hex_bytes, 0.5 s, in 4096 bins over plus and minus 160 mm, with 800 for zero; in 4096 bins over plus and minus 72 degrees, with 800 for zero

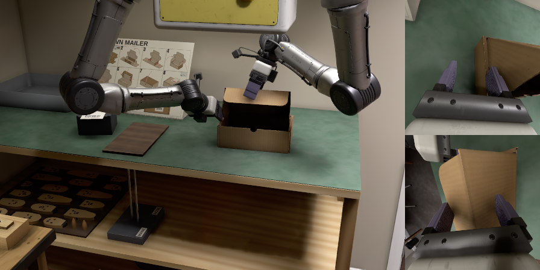R 155 451 1419, -38 92 -11, 24 22 95, 85. L 22 535 1449, 38 62 69, 92 -14 -38, 60. Base. Camera 1468, 0 39 92, 100 1 0

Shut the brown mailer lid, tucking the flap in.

78D8389526768007725298008008008008008005CB800800800
